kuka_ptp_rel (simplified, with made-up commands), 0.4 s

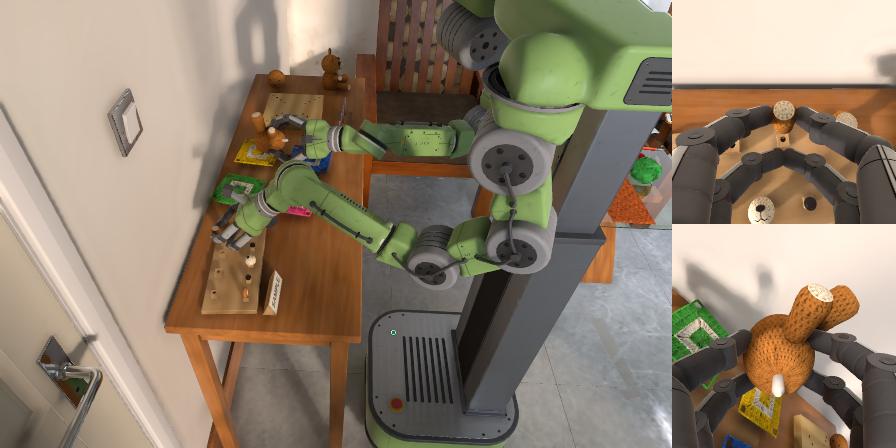R joints -21 -62 64 100 108 52 -106, 503 -195 976, 94 -28 -22, 4 -53 85, 38, tips 20 -30 145, 18 24 145, -18 22 146, -18 -30 146. L joints -22 -19 53 77 145 80 -93, 597 40 869, 70 -8 -71, -6 -100 5, 14, tips 19 14 146, 18 -15 147, -18 -5 142, -18 5 142. Torso joints 663. Base. Camera 319 784 1643, 2 -72 -70, -100 -5 2

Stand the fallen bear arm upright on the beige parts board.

R: GRIP(23.4)
L: PTP_REL {A1 -0.11, A2 0.08, A3 -2.41, A4 -0.98, A5 1.49, A6 -4.34, A7 -1.17}
L: GRIP(0.3)
